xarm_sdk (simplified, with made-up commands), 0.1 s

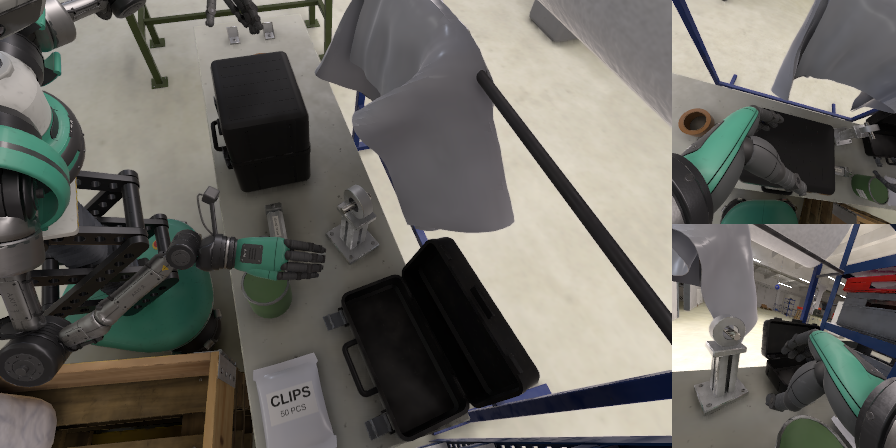R 516 -397 157, 70 3 -72, 59 -59 55, 70, tips 15 4 124, 21 89 126, 4 89 125, -12 90 122, -27 92 108. L 535 78 359, -7 -75 -66, -88 -27 39, 96, tips 15 12 123, 21 -106 124, 4 -106 125, -13 -107 122, -28 -104 102. Camera 432 -713 807, 22 47 -86, 93 -38 4
right.set_servo_cartesian([516.2, -396.5, 157.3, 142.2, -25.2, 63.3])
right.set_gripper_position(620)
right.move_thumb(15.0, 3.9, 124.1)
right.move_index(21.0, 88.7, 125.7)
right.move_middle(4.1, 89.2, 125.4)
right.move_ring(-12.4, 90.2, 121.7)
right.move_little(-27.2, 91.9, 108.2)
left.set_servo_cartesian([535.5, 78.0, 358.8, 149.3, -39.8, -52.4])
left.set_gripper_position(850)
left.move_thumb(15.0, 12.0, 123.1)
left.move_index(21.1, -105.6, 124.2)
left.move_middle(4.0, -106.2, 125.3)
left.move_ring(-12.6, -106.9, 121.5)
left.move_little(-28.1, -104.4, 102.2)

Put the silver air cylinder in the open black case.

right.set_servo_cartesian([520.7, -362.8, 143.8, 144.9, -16.3, 64.4])
right.set_gripper_position(618)
right.move_thumb(15.1, 3.9, 124.0)
right.move_index(20.9, 88.9, 125.7)
right.move_middle(4.0, 89.1, 125.4)
right.move_ring(-12.5, 90.0, 121.7)
right.move_little(-27.1, 92.4, 107.9)
left.set_servo_cartesian([535.4, 78.0, 358.7, 149.3, -39.8, -52.4])
